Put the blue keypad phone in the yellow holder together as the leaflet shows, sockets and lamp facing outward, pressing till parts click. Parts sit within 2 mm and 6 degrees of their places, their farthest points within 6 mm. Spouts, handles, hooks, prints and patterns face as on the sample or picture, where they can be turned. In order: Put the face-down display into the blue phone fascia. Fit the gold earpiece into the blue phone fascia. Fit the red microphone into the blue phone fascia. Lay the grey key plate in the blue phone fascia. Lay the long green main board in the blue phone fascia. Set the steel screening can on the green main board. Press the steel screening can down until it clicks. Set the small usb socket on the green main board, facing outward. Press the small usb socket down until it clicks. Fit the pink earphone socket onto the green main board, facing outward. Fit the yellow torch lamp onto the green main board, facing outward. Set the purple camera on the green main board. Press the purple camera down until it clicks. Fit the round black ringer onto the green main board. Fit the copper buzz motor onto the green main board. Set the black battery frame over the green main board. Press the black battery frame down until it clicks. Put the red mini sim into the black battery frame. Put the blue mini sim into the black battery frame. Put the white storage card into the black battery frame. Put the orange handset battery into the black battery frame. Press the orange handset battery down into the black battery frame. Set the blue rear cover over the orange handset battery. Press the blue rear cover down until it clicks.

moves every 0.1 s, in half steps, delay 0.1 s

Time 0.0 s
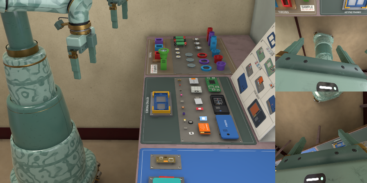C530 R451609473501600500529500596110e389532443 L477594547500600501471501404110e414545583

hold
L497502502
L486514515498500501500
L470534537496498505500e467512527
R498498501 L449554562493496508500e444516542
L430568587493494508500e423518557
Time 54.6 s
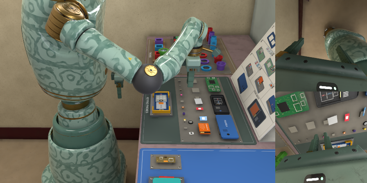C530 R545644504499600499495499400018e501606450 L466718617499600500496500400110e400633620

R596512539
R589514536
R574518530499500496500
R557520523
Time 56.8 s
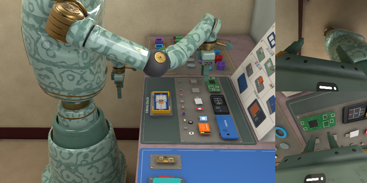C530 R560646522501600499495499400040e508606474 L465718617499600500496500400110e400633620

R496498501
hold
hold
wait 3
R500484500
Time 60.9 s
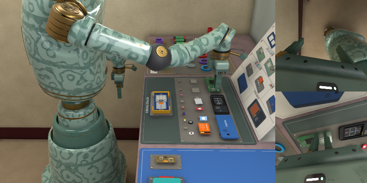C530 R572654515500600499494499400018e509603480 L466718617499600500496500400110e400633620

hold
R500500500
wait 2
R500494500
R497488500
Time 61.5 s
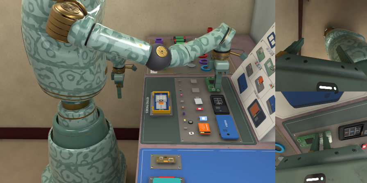C530 R572654515500600499494499400012e509603480 L465718617499600500496500400110e400633620

R489478496
R479472488
R454470472
R429472458
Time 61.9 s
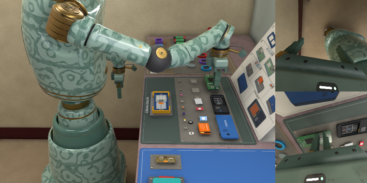C530 R570650514500600499494499400012e509603476 L466718617499600500496500400110e400633620

R412478448
R405484446
R401492444
R401496444
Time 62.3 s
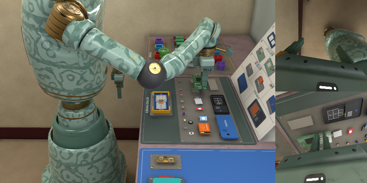C530 R554645504502600499494499400012e502608456 L465718617499600500496500400110e400633620

R401498444
R402502445e445500419
R406506447e440502425
R413510450e440500435
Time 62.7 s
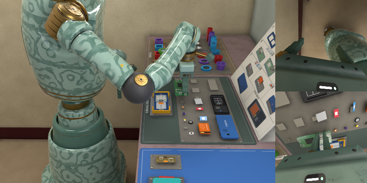C530 R534645493501600499494499400012e491608437 L466718617499600500496500400110e400633620

R426512457500500503500e444500447
R443518467
R467520482
R486522491
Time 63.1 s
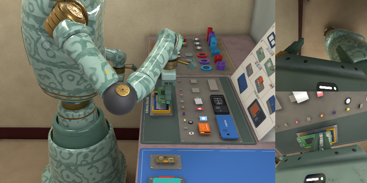C530 R519647484501600499494499400012e480609426 L465718617499600500496500400110e399633620

R496514498
hold
hold
hold
hold
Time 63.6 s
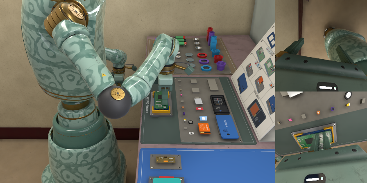C530 R517650483500600499494499400012e477611425 L465718617499600500496500400110e399633620

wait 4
R499502498
R499504498
R500504500
R500504500
R498508501
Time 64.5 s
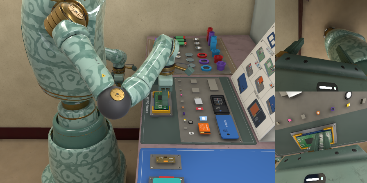C530 R517651483500600499494499400012e477611425 L465718617499600500496500400110e399633620

R498510501
R500508500
hold
hold
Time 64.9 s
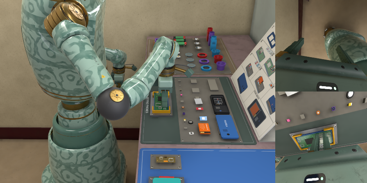C530 R517653483500600499494499400012e476612426 L465718617499600500496500400110e399633620

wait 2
R500498500
R500494500
hold
R500496500500502500500
R500502497
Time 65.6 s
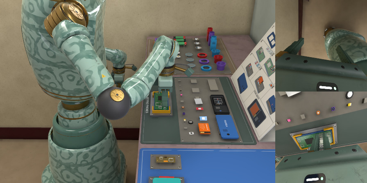C530 R517652483500600499494499400012e476612426 L465718617499600500496500400110e399633620

R500506497
hold
hold
hold
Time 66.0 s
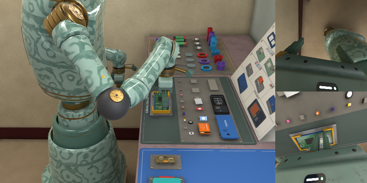C530 R517653483500600499493499400012e476612425 L465718617499600500496500400110e399633620

R498500501500500500510
R498500501500500500504
hold
R500500500
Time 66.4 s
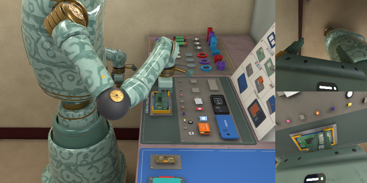C530 R517653483500600499493499400016e476612425 L465718617499600500496500400110e399633620

R500498500
R500492500
R501482502500512500500
R506472501500532500500
R524470505500554500521
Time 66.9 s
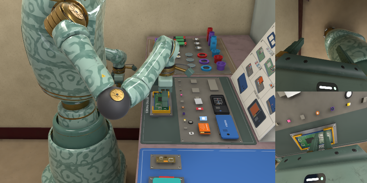C530 R517651483500600499491499400016e477611425 L465718617499600500496500400110e399633620

R553472511500570500500
R579478519500582500500e556480536
R592488524497590500500e560486548
R592498524499592498500
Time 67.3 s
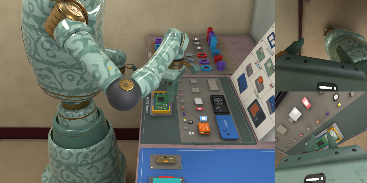C530 R527646485500600500447499415037e485605428 L465718617499600500496500400110e399633620

R587508520499592498500
R575516517499586498500
R558522514499576498500
R537524510500560497500
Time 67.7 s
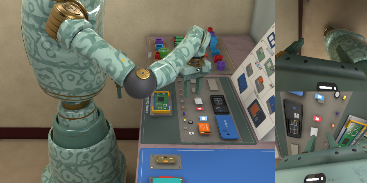C530 R545647489499600499406498465037e496603438 L466718617499600500496500400110e400633620

R515526504500538497500
R503520500499518498500
hold
hold
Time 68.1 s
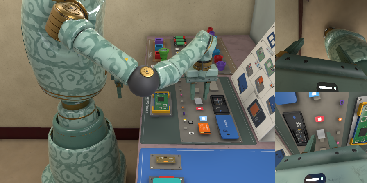C530 R550652490499600499400499495037e497604442 L465718617499600500496500400110e400633620

hold
hold
hold
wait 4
R500502500509502498500
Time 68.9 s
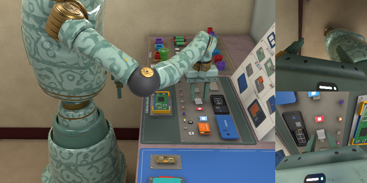C530 R550652491500600499400500495037e497604442 L465718617499600500496500400110e400633620

R500506500516502498500e480520490
R499510498514502499500
R499512498
R498508501
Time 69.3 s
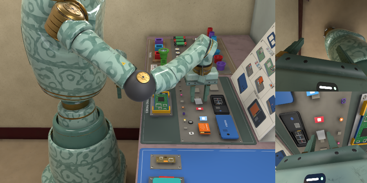C530 R550654490500600507400501497037e494607440 L465718617499600500496500400110e400633620

R498504501
hold
hold
hold
R500498500500500500485
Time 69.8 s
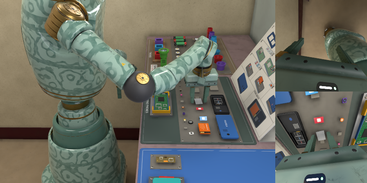C530 R550655490500600507400501497037e494608440 L466718617499600500496500400110e400633620

hold
hold
hold
hold
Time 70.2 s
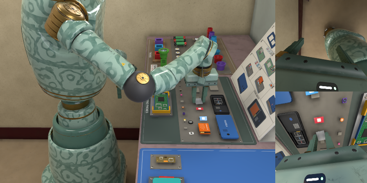C530 R550655490500600507400500497026e494608440 L465718617499600500496500400110e400633620

R500500500500500500496
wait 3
R497494500
R497488500
R493478500497502500500
R484470502
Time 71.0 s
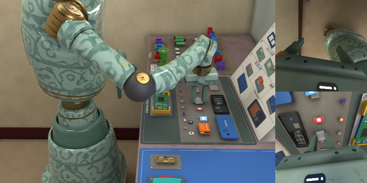C530 R549654490500600507400501497026e494607440 L465718617499600500496500400110e400633620

R459466505496504501500
R430466507496504501500
R410476509496506501500
R400486509497506502500
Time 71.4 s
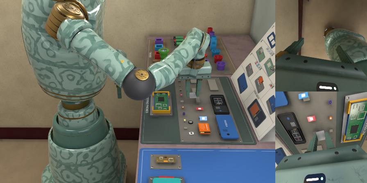C530 R542647491501600504400501499026e493603436 L466718617499600500496500400110e400633620

R403498510495506504500
R411506511495506504500e484502482
R429514508495504504500
R445522506497504502500
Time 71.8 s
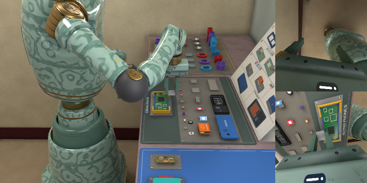C530 R520647494501600501400501504026e488602429 L465718617499600500496500400110e399633620

R468524504
R487522502498502501500
hold
R500504500
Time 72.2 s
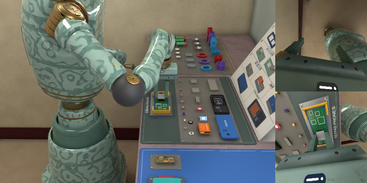C530 R515651494500600499400500506026e487604429 L465718617499600500496500400110e399633620

hold
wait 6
R499502498
R500506497500502500500
R500508497
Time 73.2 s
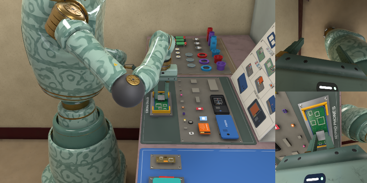C530 R515652494500600499400500506026e486604429 L465718617499600500496500400110e399633620

R499506498
hold
hold
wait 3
R500502500500500500510
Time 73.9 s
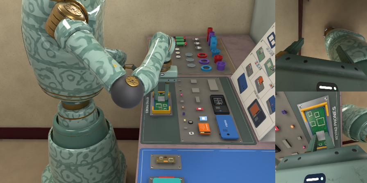C530 R515653494500600499400500507026e486605428 L465718617499600500496500400110e399633620

R500502500500500500504
R500500500
R498494501
R498492501
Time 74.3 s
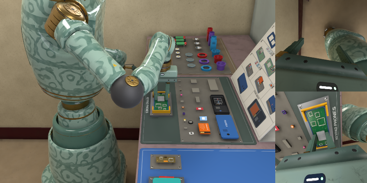C530 R515653494500600499400500507030e486605428 L465718617499600500496500400110e399633620

hold
hold
R502498499500500500470
hold
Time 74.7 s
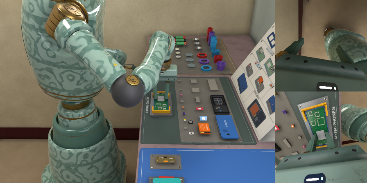C530 R515652494500600499400500507030e486604428 L465718617499600500496500400110e399633620

hold
hold
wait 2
R498502501
R498508501
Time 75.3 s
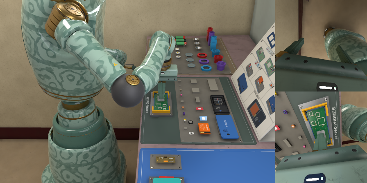C530 R515652494500600499400500507000e486604428 L465718617499600500496500400110e399633620

R500512500
R499514498
R499520498
R499524498
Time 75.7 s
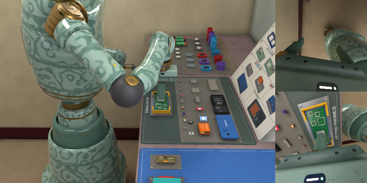C530 R515652494500600499400500507000e486604428 L465718617499600500496500400110e399633620

R499524498
hold
R499526498
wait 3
R499510498
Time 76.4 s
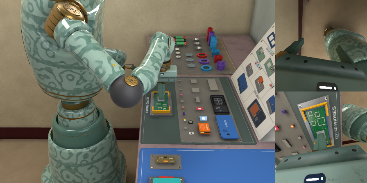C530 R515653494500600499400500507000e486605428 L465718617499600500496500400110e400633620

R500492500
R504476502
R510462510500500500519
R533466531
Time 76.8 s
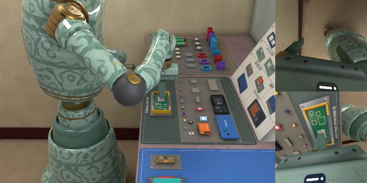C530 R515650494500600499400500507000e487603428 L466718617499600500496500400110e399633620

R558476552
R572490564500498500500
R572502564
R558518552e527522564
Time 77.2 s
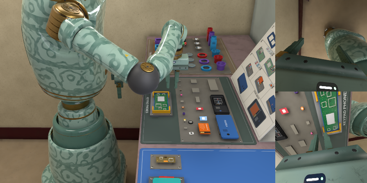C530 R527646505499600499400499506019e497600438 L466718617499600500496500400110e399633620

R543528538
R523530521
R510524507
R501516502
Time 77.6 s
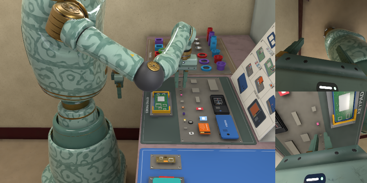C530 R535651512499600499400499506019e501604449 L466718617499600500496500400110e400633620

hold
hold
hold
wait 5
R502504499500498500500
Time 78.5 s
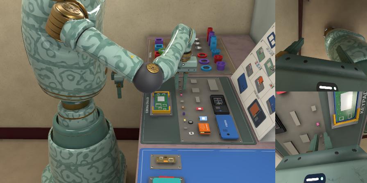C530 R535652512500600499400500506019e501605449 L465718617499600500496500400110e400633620

R503506500
R501508502500498500500
R500508500
hold
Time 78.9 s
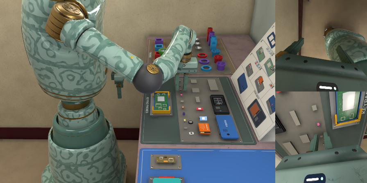C530 R536654512499600499400500505019e501606449 L466718617499600500496500400110e400633620

R500502500
hold
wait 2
R500500500500500500488
hold
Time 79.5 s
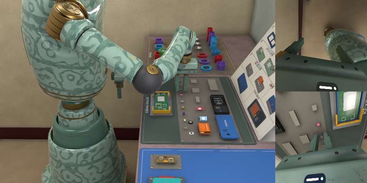C530 R536654512500600499400500505019e500607450 L465718617499600500496500400110e400633620

hold
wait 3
R497494500
R497488500
R496478498
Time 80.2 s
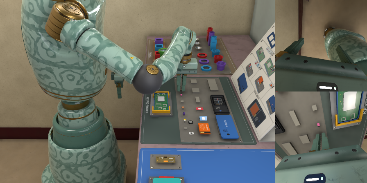C530 R536654512500600499400500505007e500607449 L465718617499600500496500400110e400633620

R491470494
R471464484
R450466472
R437480465500502500500
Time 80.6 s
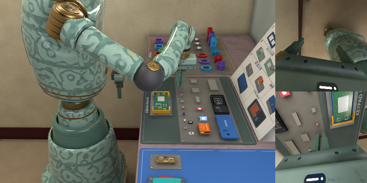C530 R532647510500600499400500505007e500601444 L466718617499600500496500400110e400633620

R434494464e469500451
R444512472
R460524480
R479526488
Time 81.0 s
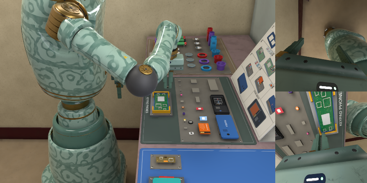C530 R521647504501600499400501505007e495602437 L465718617499600500496500400110e400633620

R492520496
R500512500
hold
hold
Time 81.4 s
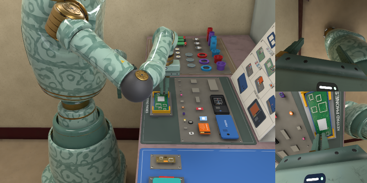C530 R518651502500600499400500505007e493604435 L465718617499600500496500400110e400633620

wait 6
R497502500500502500500
R497506500
R497508500
R500506500
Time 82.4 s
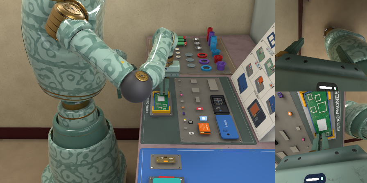C530 R518652502500600499400500506007e492605435 L465718617499600500496500400110e400633620

R500504500
hold
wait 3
R500500500500500500504
hold
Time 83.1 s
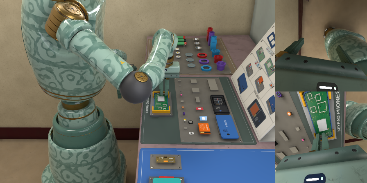C530 R518653502500600499400500506007e492605435 L465718617499600500496500400110e400633620

hold
hold
R498498501
R498492501
R500490500
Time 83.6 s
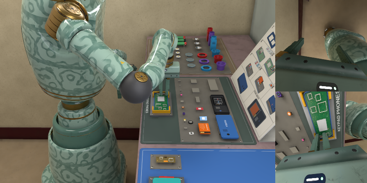C530 R518653502500600499400500506011e492605435 L465718617499600500496500400110e400633620

hold
hold
R499500498500500500489
hold
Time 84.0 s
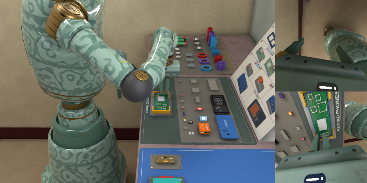C530 R518651502500600499400500506011e492605435 L465718617499600500496500400110e400633620

hold
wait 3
R500502500
R500508500
R498512501
